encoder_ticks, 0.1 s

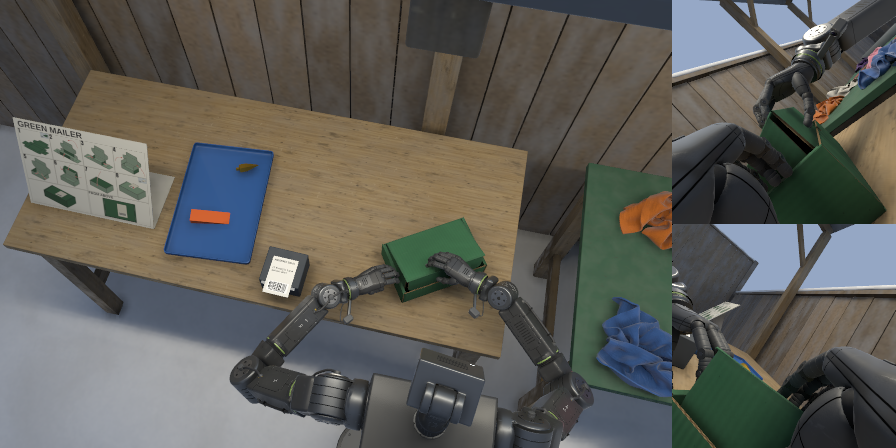R joints 35 32 -46 100 92 -31 -36, 554 16 916, 15 65 -74, 43 63 65, 42, tips 13 13 104, 17 68 105, 3 68 105, -11 68 102, -23 69 92. L joints 6 48 -23 111 -78 29 118, 509 137 872, 37 -51 -78, -40 67 -63, 44, tips 12 -11 104, 18 -67 105, 3 -68 105, -11 -68 103, -23 -70 92. Torso joints 710. Base. Camera -125 116 2594, 42 11 -90, 20 -98 -2
2444,2412,1520,3181,3092,1697,1636,42,13,13,104,17,68,105,3,68,105,-11,68,102,-23,69,92,2121,2597,1781,3315,1165,2383,3386,44,12,-11,104,18,-67,105,3,-68,105,-11,-68,103,-23,-70,92,710,0,0,2048

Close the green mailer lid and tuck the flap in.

2450,2408,1516,3178,3086,1694,1642,50,12,7,104,17,74,105,3,76,105,-11,75,102,-23,75,92,2128,2596,1769,3308,1152,2386,3394,29,13,-11,104,18,-62,105,4,-53,102,-11,-68,103,-23,-70,92,709,0,0,2048
